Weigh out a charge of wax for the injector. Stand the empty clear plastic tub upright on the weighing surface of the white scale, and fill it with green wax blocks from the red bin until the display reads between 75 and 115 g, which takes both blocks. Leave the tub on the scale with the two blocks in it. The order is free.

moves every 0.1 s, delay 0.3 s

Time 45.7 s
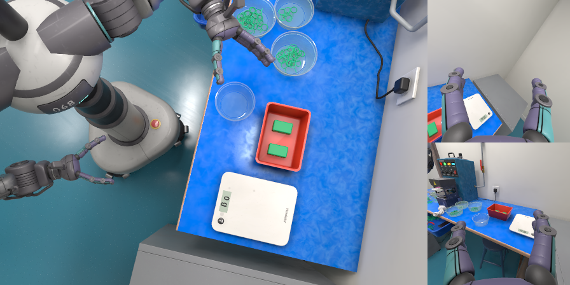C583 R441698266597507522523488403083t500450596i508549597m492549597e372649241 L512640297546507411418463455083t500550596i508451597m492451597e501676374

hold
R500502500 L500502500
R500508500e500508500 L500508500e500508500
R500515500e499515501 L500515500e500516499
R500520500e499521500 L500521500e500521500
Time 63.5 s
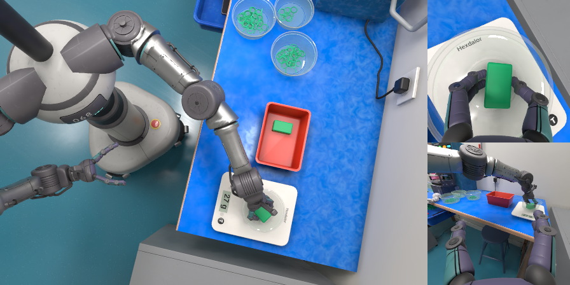C583 R441726266597507522523488403083t500450596i508549597m492549597e372677242 L533754235530584454426490433028t500519596i508481596m492480597e494707302

L500499500t500501500i500499500m500499500
hold
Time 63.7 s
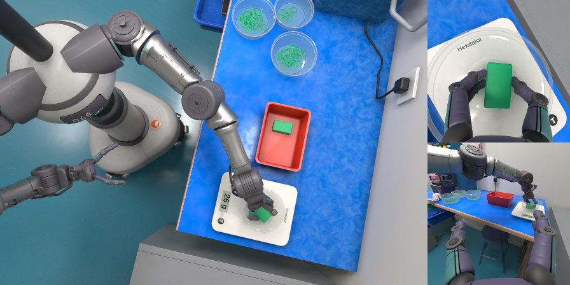C583 R441726266597507522523488403083t500450596i508549597m492549597e372677242 L533754235530584454426490433028t500520596i508481596m492480597e494707302

L500499500i500499500m500499500
Lt500501500i500499500m500499500
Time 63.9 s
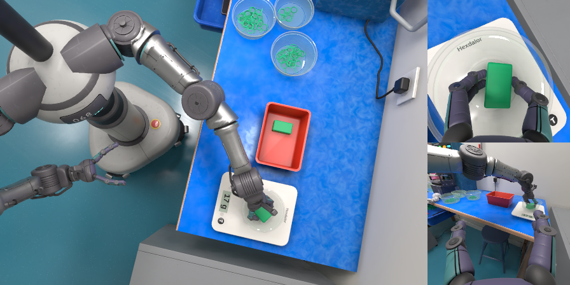C583 R441726266597507522523488403083t500450596i508549597m492549597e372677242 L533754235530584454426490433029t500521596i508481597m492480597e494707302

L500497500t500503500i500497500m500497500
L500492501t500507500i500494500m500494500
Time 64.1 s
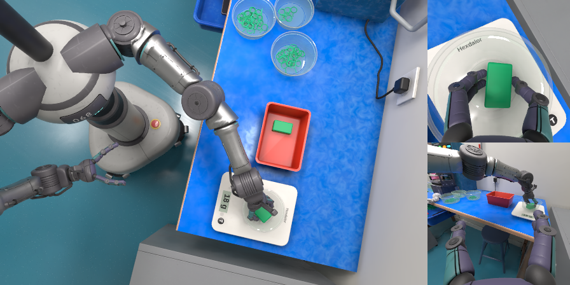C583 R441726266597507522523488403083t500450596i508549597m492549597e372677242 L534754235530584454426490433031t500521596i508479597m492479597e494707302

L500485502t500510500i500490500m500491500
L502476507501498500500
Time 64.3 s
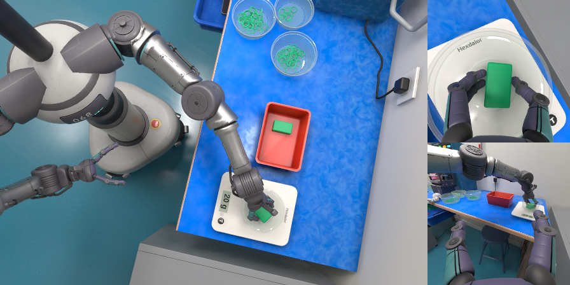C583 R441726266597507522523488403083t500450596i508549597m492549597e372677242 L534754235530584454426490433032t500522596i508479597m492478597e494707302

L504468514501496500500
L507469526501493499500
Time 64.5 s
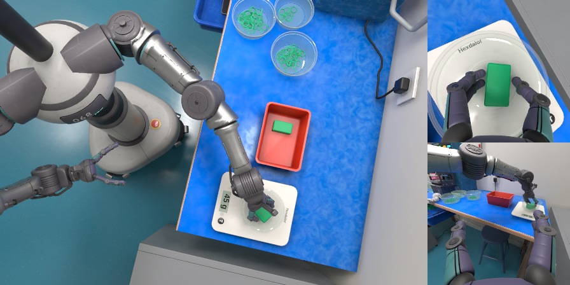C583 R441726266597507522523488403083t500450596i508549597m492549597e372677242 L534752235530584454426490433039t500525596i508476597m492475597e495704303

L510475537502489498500
L512485544503487498500
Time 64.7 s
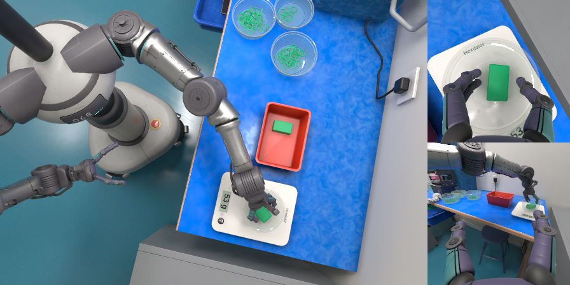C583 R441726266597507522523488403083t500450596i508549597m492549597e372677242 L534746237531584456427491432049t500531596i508470597m492470597e497699306

L513494546503486498500
L514502547503486499500
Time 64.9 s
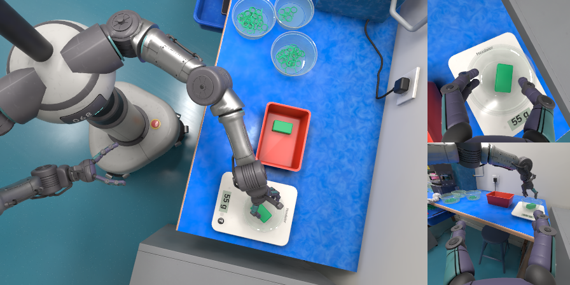C583 R441726266597507522523488403083t500450596i508549597m492549597e372677242 L536739244535584458432492427051t500532596i508469597m492469597e501692314

L513507547503486499500
L513512546503487498500
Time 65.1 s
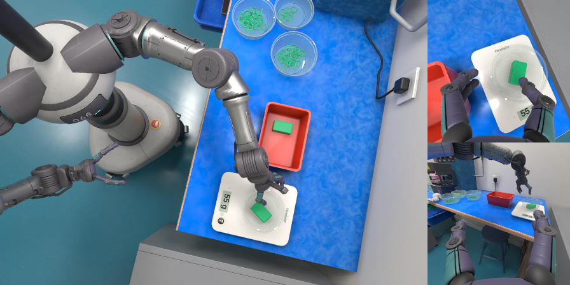C583 R441726266597507522523488403083t500450596i508549597m492549597e372677242 L539737254540584464440495420052t500532596i508469597m492469597e503688322

L513516544503487498500
L512520541503487498500
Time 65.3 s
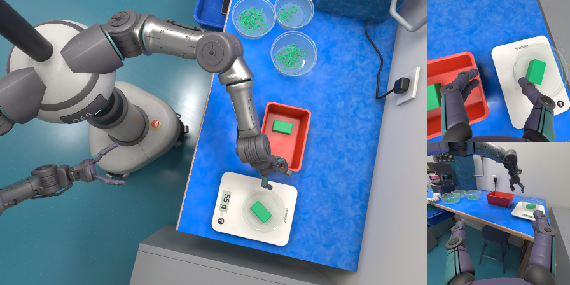C583 R441726266597507522523488403083t500450596i508549597m492549597e372677242 L542738264544585470449497414052t500532596i508469597m492469597e505687329

L511522538503489499500
L509520530502491499500
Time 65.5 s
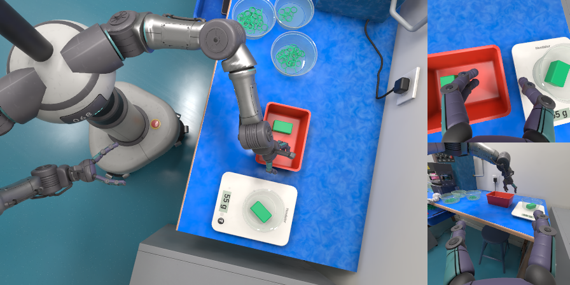C583 R441726266597507522523488403083t500450596i508549597m492549597e372677242 L545741274548584477457500410052t500532596i508469597m492469597e506687335

L506517523502493499500
L504513517501495499500
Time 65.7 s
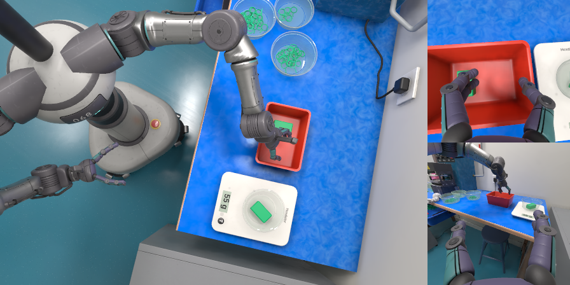C583 R441726266597507522523488403083t500450596i508549597m492549597e372677242 L548745283551584484466502406052t500532596i508469597m492469597e507689339

L503510513501496499500
L502506507
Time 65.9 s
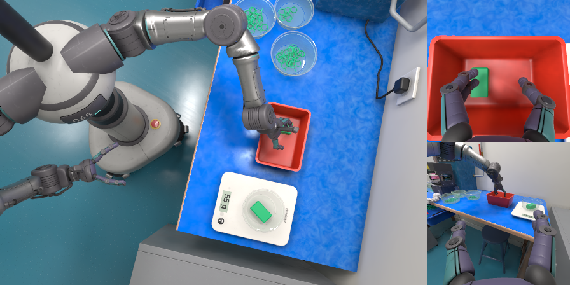C583 R441726266597507522523488403083t500450596i508549597m492549597e372677242 L550750289553584488472504404052t500532596i508469597m492469597e508690341

hold
hold
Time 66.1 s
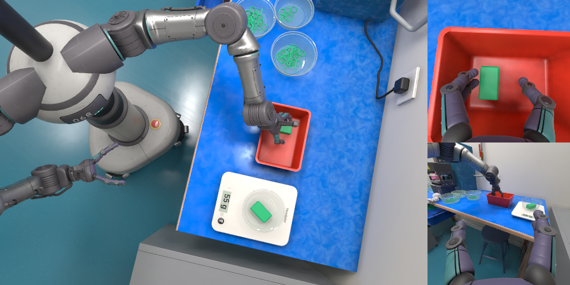C583 R441726266597507522523488403083t500450596i508549597m492549597e372677242 L551752293554584490476505403052t500532596i508469597m492469597e508691343

hold
hold
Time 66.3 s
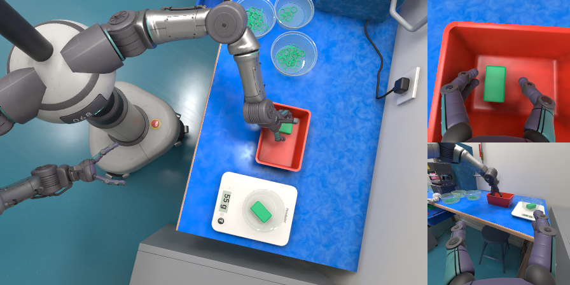C583 R441726266597507522523488403083t500450596i508549597m492549597e372677242 L551754294554584492477505403052t500532596i508469597m492469597e508692343

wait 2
L500499499
hold
L500500500
hold
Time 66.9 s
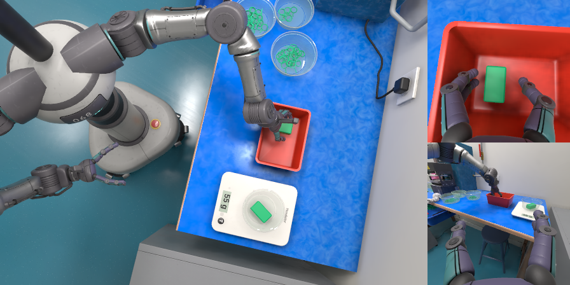C583 R441726266597507522523488403083t500450596i508549597m492549597e372677242 L551754294554584492477505403052t500532596i508469597m492469597e508692342

hold
L499502500
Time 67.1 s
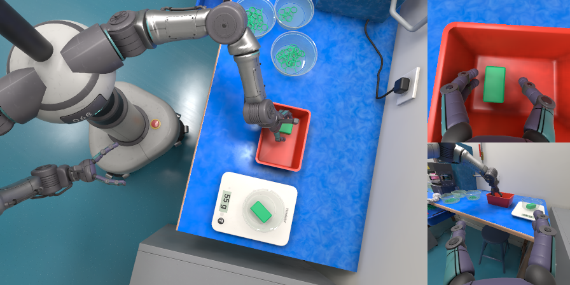C583 R441726266597507522523488403083t500450596i508549597m492549597e372677242 L551754294554584492477505403052t500532596i508469597m492469597e508692342

L499504500500499500500
L499505500
L499506500
